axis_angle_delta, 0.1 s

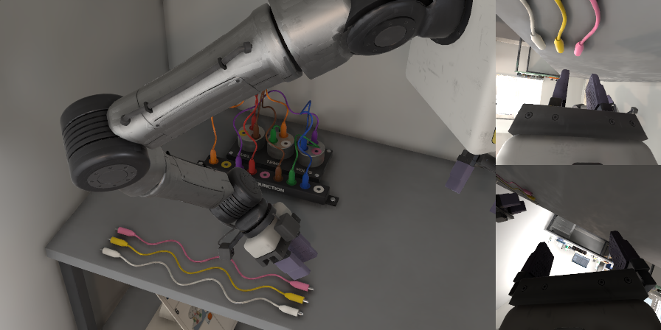R 126 -67 983, -36 61 -71, -31 -79 -52, 94. L 141 251 902, -45 -57 -68, 78 -63 1, 31. Base. Camera -582 568 1827, 71 -22 -66, -29 -96 0

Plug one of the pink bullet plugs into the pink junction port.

right position: 0.0 0.0 0.0
left position: -0.4 0.1 -1.1; rotation: 0.75 -0.23 -0.62 0.4; gripper: 2.4
base: 0.0 0.0 0.0
